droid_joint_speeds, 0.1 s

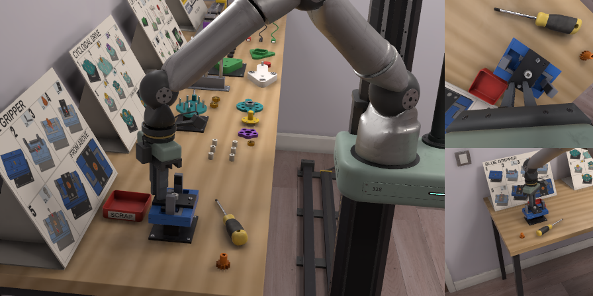R joints 54 41 -7 88 6 52 -11, 336 -500 87, 0 0 -100, 79 61 0, 16. Torso joints 492. Camera 1626 -270 765, -91 -7 -40, -10 99 4

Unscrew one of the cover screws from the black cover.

[-0.20, 0.04, -0.31, 0.00, 0.29, 0.02, 1.90, 0.85, 0.005]
